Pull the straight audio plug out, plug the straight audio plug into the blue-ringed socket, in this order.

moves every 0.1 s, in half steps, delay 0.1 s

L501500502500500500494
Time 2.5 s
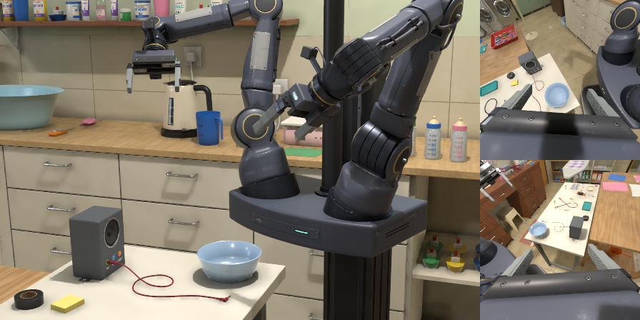C513 R442549680504558419400500495110e517499728 L517561590439565546573524564110e603500618

R501500502 L490506500500498500500
L474518500502496499483
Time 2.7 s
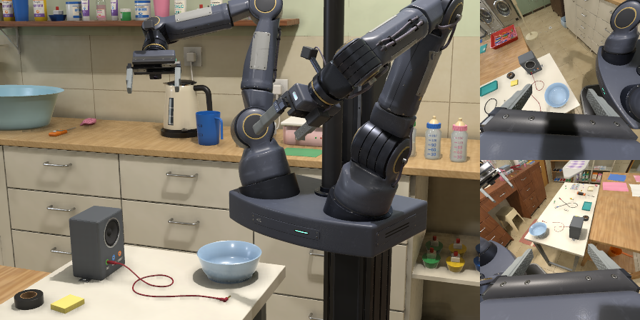C513 R442549680504558419400500495110e517499728 L517561590439565545573524564110e603500618

L456532499504492499500
L439542496506488498486
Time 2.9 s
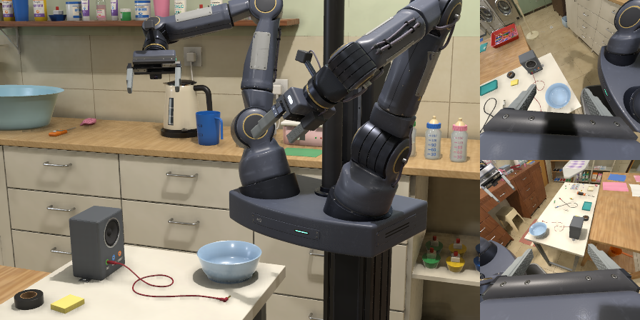C513 R443549680504558419400500495110e517499728 L512565589438565545571523566093e600500615

L428552495508486497500
L421556495508484497487
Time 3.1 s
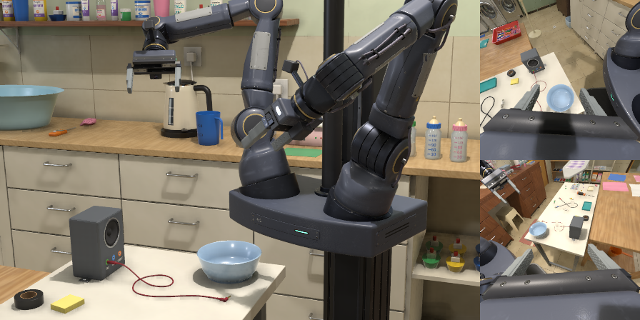C513 R443549680504558419400500495110e517500728 L504570589437564543568520570079e595501609

L416560496506484495500
L414564496508484497486
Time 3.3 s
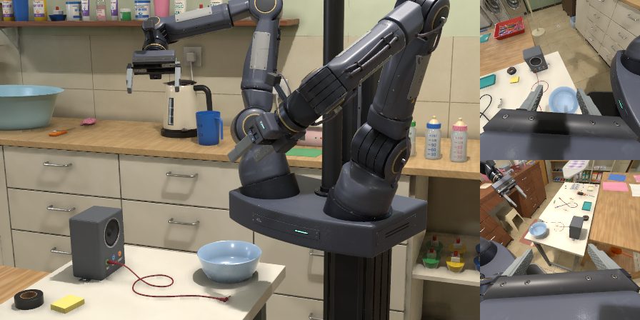C513 R443549680504558419400500495110e517500728 L497575588436564542565517574067e592501606

L415564495506482498500
L415566497506482498486
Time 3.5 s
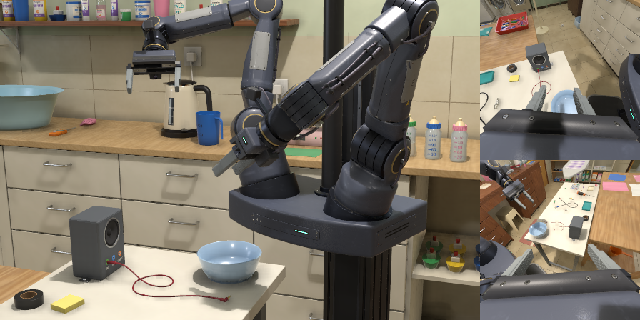C513 R442549680504558419400500495110e517499728 L488582588435564540562514578053e585503600

L416564499506482498500
L418564498506482498488
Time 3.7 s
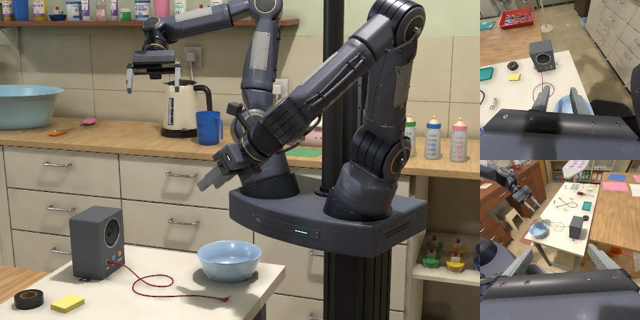C513 R442549680504558419400500495110e517500728 L478589588433564538557511582039e577505595

L418566498506484498500
L418566498506484498500
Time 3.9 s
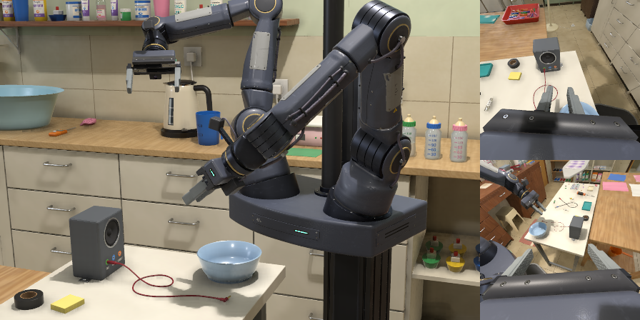C513 R442549680504558419400500495110e517500728 L470596587431564535552509585028e569509590

L416568499506484498500
L419566499506486498500
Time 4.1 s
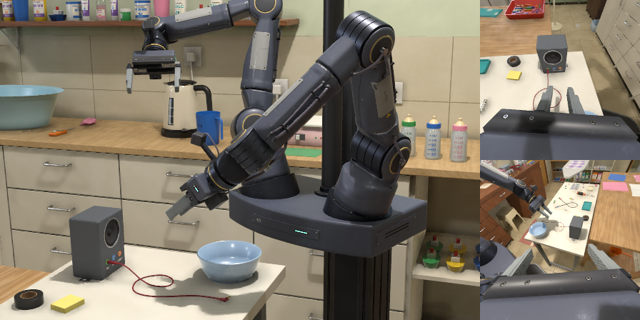C513 R442549680504558419400500495110e517500728 L460604587430564533547506588028e560514586

L424562500504486499500
L430556501504488499500
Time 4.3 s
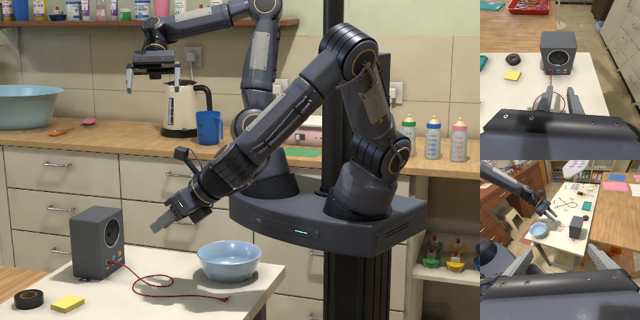C513 R442549680504558419400500495110e517500728 L452611587430564531543503590028e552520583

L443544501503490500500
R503498500 L453536501503492500500
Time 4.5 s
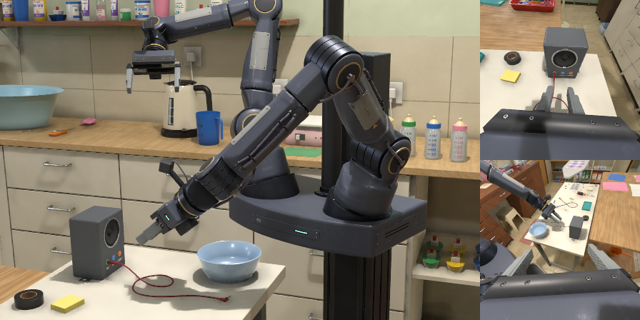C513 R442549680504558419400500495110e517500728 L443618587429564529539501592028e542528580

L464526500
L477516500500496500500
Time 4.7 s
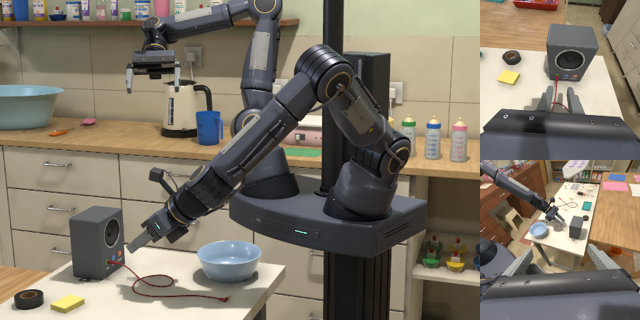C513 R442549680504558419400501495110e517500728 L440621588428563528537500593028e540530580

L486510501
L493504500
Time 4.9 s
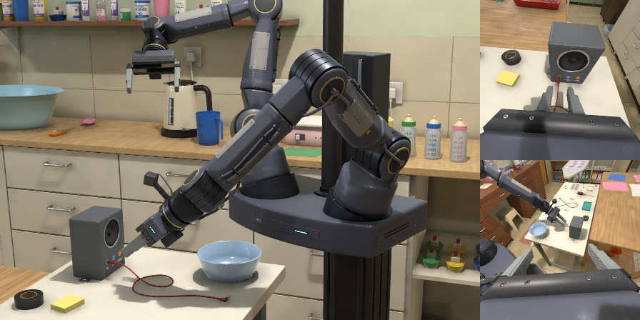C513 R442549680504558419400501495110e517500728 L438623587428564528536500593028e537532580

hold
hold
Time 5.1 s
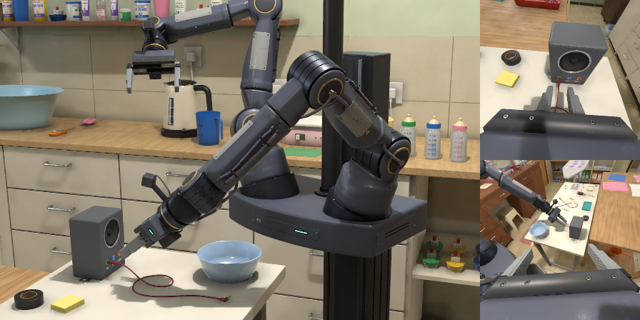C513 R442549680504558419400500495110e517500728 L437623587428564527536500593028e536533580

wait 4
L504498502
hold
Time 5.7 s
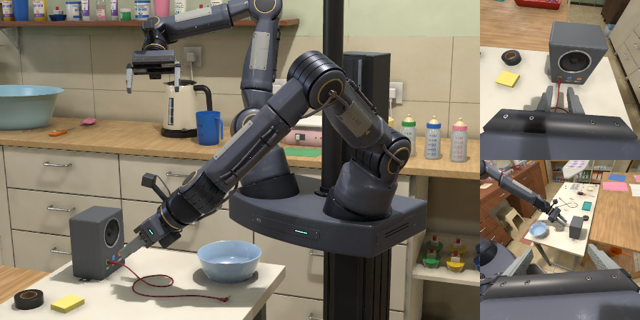C513 R442549680504558419400501495110e517500728 L437623587428564527536500593028e536533580

L503498500
hold
L500500500500500500497
L495504504502500499497
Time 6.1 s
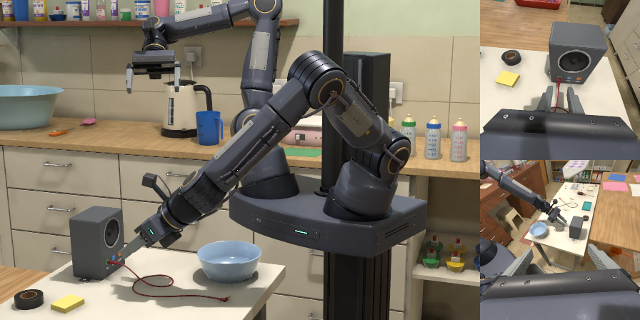C513 R442549680504558419400501495110e517500728 L437623587428564527536500593028e536532580

L489510506
L484516505501500502496
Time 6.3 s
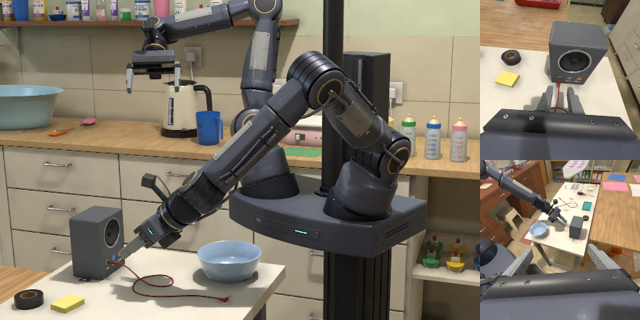C513 R442549680504558419400501495110e517500728 L436624588428564528536500593025e535534580

L479520506501498502495
L478520507500498500500
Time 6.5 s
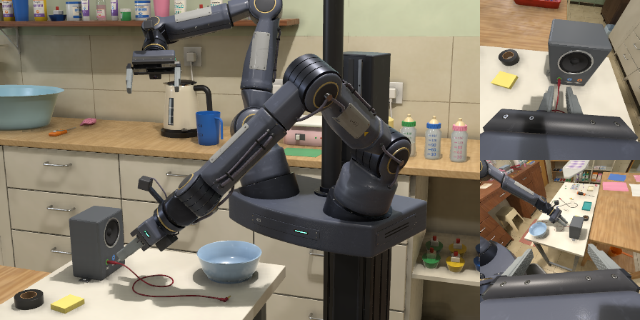C513 R442549680504558419400501495110e517500728 L434625588428563528536500593023e534535580

L479518509
L483516508
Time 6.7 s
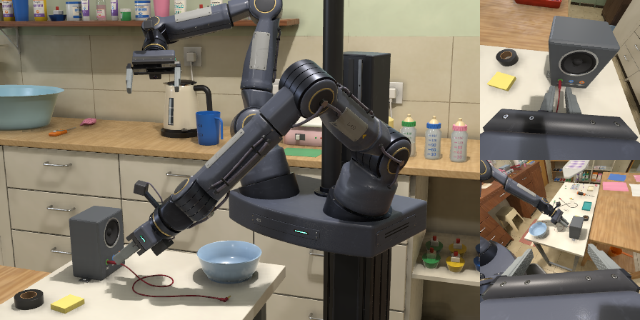C513 R442549680504558419400501495110e517500728 L432628589428563528535499594020e531537580

L486514508
L491508505
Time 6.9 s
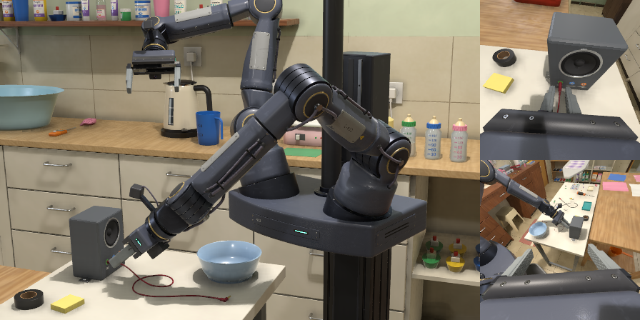C513 R442549680504558419400501495110e517500728 L430630590428564527535499594020e529539581

L494504502
hold
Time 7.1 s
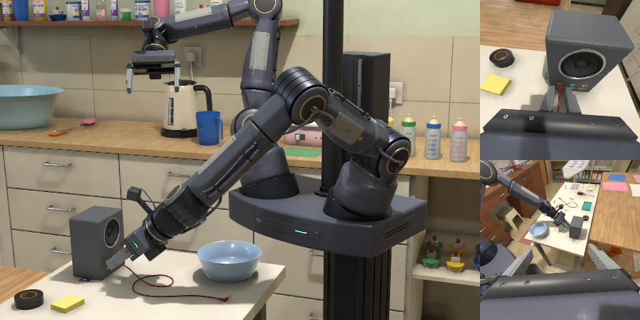C513 R442549680504558419400501495110e517500728 L428631590428564527535499594020e528541581

hold
L503498500500500500480
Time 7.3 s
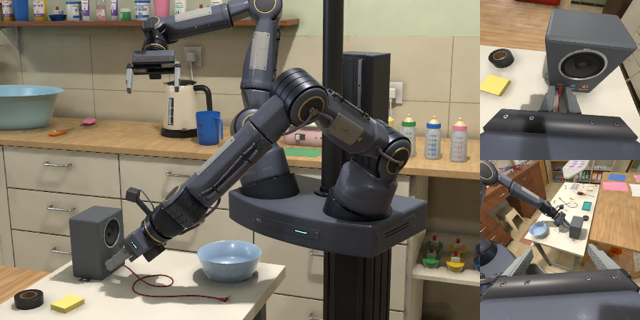C513 R442549680504558419400501495110e517500728 L428631590428564528535499594020e528541581

hold
hold
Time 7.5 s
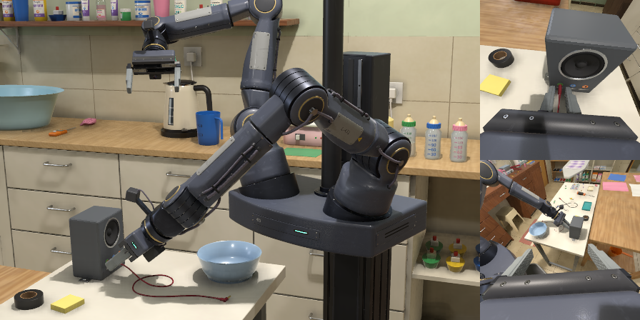C513 R442549680504558419400501495110e517500728 L428631590428564528535499594019e528541581

hold
hold
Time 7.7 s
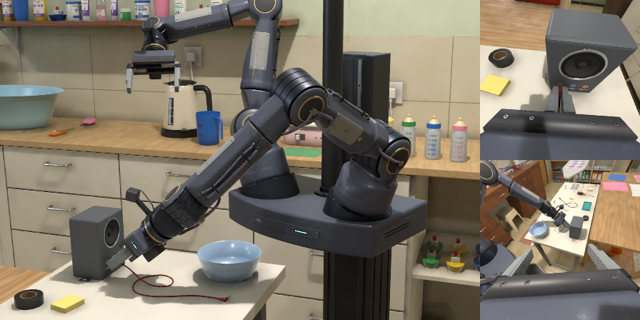C513 R442549680504558419400501495110e517500728 L428631590428564527535499594005e528541581

hold
L504498499
L509498498
L515498496
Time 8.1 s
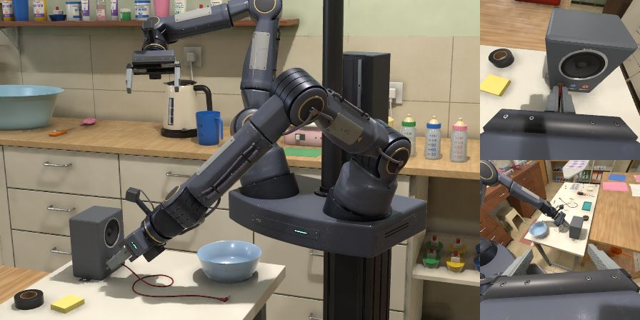C513 R442549680504558419400501495110e517500728 L428631590428564527535499594005e528541581

L521498494
L527498492
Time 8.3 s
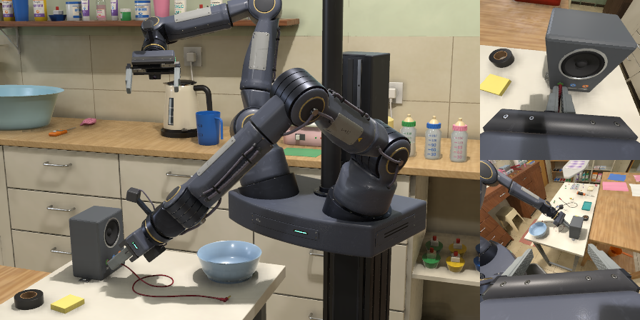C513 R442549680504558419400501495110e517500728 L428631590428563527535499594005e528541580

L527498492
L521498494
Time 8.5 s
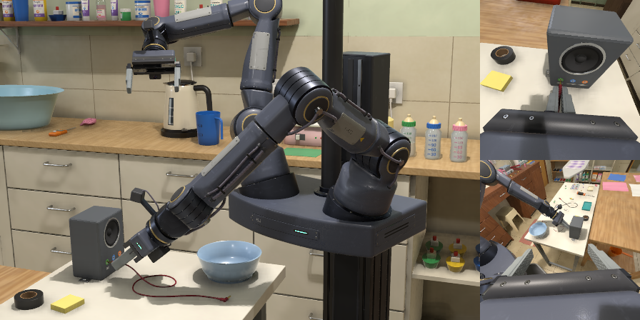C513 R442549680504558419400500495110e517500728 L431631589428564527535499594005e530540579

L518498497
L517498502
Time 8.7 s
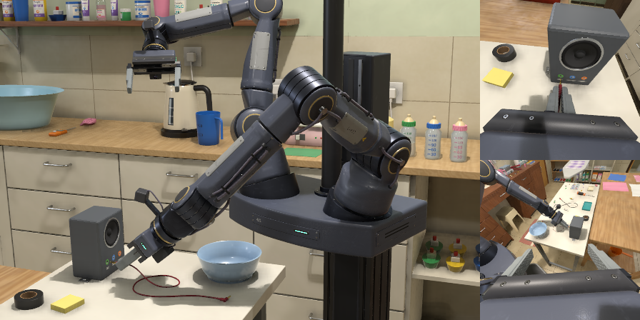C513 R442549680504558419400501495110e517500728 L433631589428564527535499594005e532540578

L516498508
L513498513
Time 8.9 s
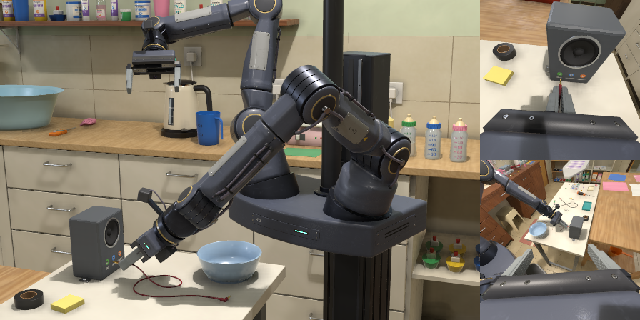C513 R442549680504558419400501495110e517500728 L435631589428564528535499594005e534539577

L509498515
L505498519
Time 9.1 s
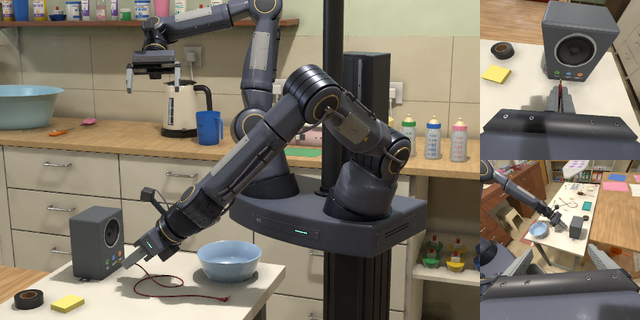C513 R442549680504558419400501495110e517500728 L436631590428564527535499594005e534539577

L501498517
L498500517
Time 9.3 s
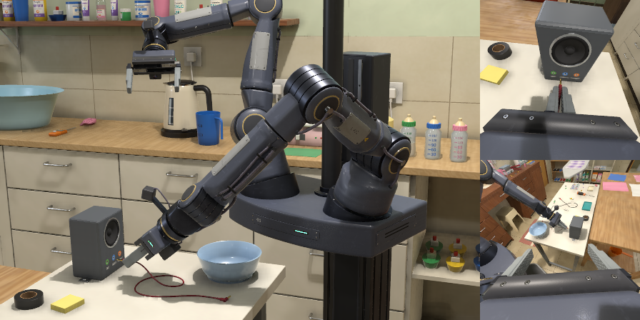C513 R442549680504558419400501495110e517500728 L436631592428564527535499594005e534539577

L495500514
L496498508
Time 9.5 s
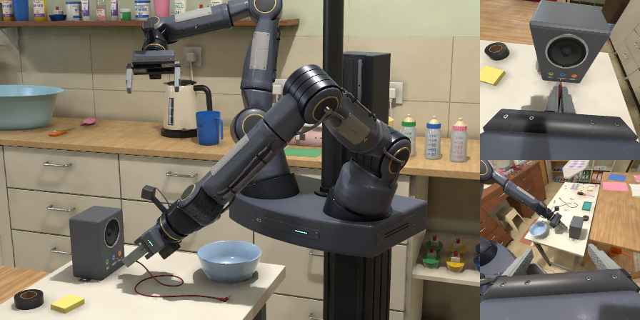C513 R442549680504558419400501495110e517500728 L435631594428564528535499594005e534539577

L498498504
hold
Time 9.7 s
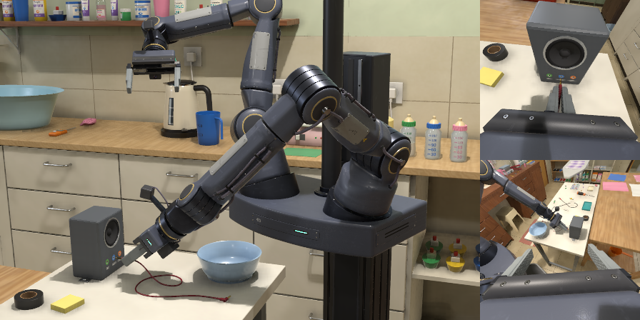C513 R442549680504558419400501495110e517500728 L435631595428564528535499594005e533539577

hold
L503498500
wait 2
L498498501
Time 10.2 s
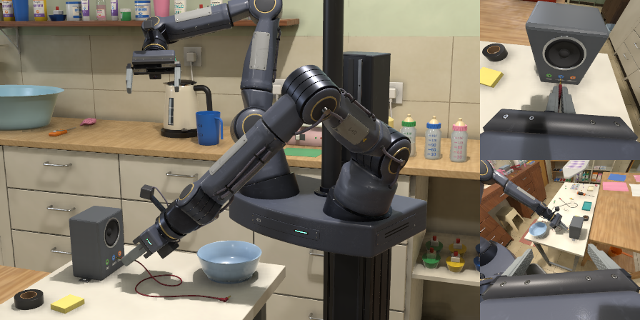C513 R442549680504558419400501495110e517500728 L435631595428564528535499594005e533539577

L497498502
L495498504
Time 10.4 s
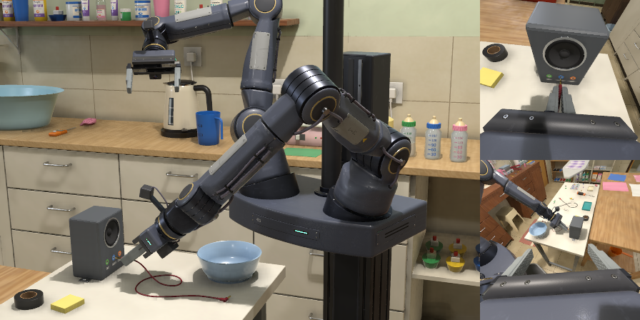C513 R442549680504558419400501495110e517500728 L434631595428564528535499594005e533539577

L494498505
L491498505
